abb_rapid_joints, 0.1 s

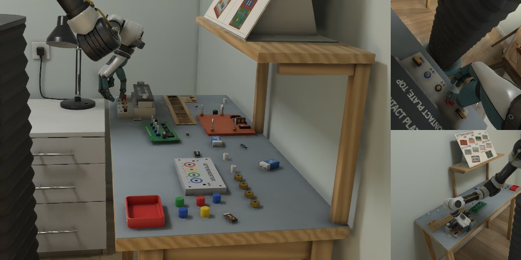R joints 1 35 97 59 -110 -109, 295 -382 41, 3 -19 -98, -50 85 -18, 19, tips 20 30 124, 24 64 125, 6 64 125, -10 40 66, -21 39 60. Torso joints 448. Base. Camera -1392 -639 474, 95 -1 -31, 0 -100 4
MoveAbsJ [0.7,34.8,96.5,58.7,-109.9,-109.4], vmax, fine, tool0;
g_MoveTo 18.8;
Set_thumb [20.1,29.9,124.0];
Set_index [23.9,63.7,125.4];
Set_middle [5.8,63.7,125.1];
Set_ring [-10.0,40.1,66.1];
Set_little [-21.0,38.8,59.9];
Set_torso [447.8];
Set_base [0.0,0.0,0.0];

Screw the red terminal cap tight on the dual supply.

MoveAbsJ [3.0,33.2,94.4,56.9,-111.1,-110.4], vmax, fine, tool0;
g_MoveTo 15.9;
Set_thumb [16.7,32.4,124.1];
Set_index [23.8,63.1,125.5];
Set_middle [5.7,64.2,125.2];
Set_ring [-10.0,40.0,65.9];
Set_little [-21.1,39.2,59.3];
Set_base [0.3,-0.1,0.0];
